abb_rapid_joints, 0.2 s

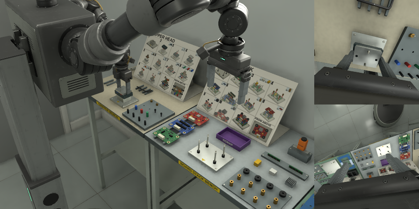R joints -6 125 9 120 -72 31 130, 358 -505 1313, 0 0 -100, 0 100 0, 110. L joints 76 37 -113 104 -63 -18 -18, 438 265 934, 0 0 -100, 11 -99 0, 71. Torso joints 930. Base. Camera -247 -1032 1774, 48 69 -54, 82 -58 -1
T_ROB_R: MoveAbsJ [-5.7,125.2,8.9,120.0,-72.1,30.7,129.5], vmax, fine, tool0;
T_ROB_R: g_MoveTo 110.0;
T_ROB_L: MoveAbsJ [76.2,36.6,-112.5,104.5,-62.7,-18.0,-17.9], vmax, fine, tool0;
T_ROB_L: g_MoveTo 71.2;
Set_torso [930.0];
Set_base [0.0,0.0,0.0];

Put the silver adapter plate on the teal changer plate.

T_ROB_L: g_MoveTo 83.1;
